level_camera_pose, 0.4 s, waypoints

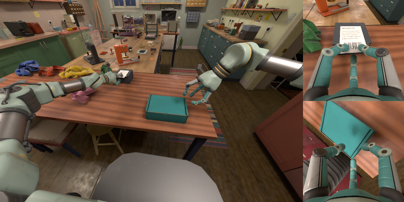R 196 331 388, -49 87 7, 86 50 -12, 48, tips 0 -32 147, 27 16 147, -28 16 146. L -247 391 686, 28 40 87, 86 -51 -4, 26, tips 0 22 146, 18 -10 147, -19 -10 147. Base. Camera 468, 0 68 73, 100 0 0
R549583347451587507586550488048t500500500i500500500m500500500 L438598422528540587586449496026t500500500i500500500m500500500 B500500500

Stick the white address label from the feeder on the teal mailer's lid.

Ri501501500 L439597424528539588586449496011t500492500i492505500m507503500
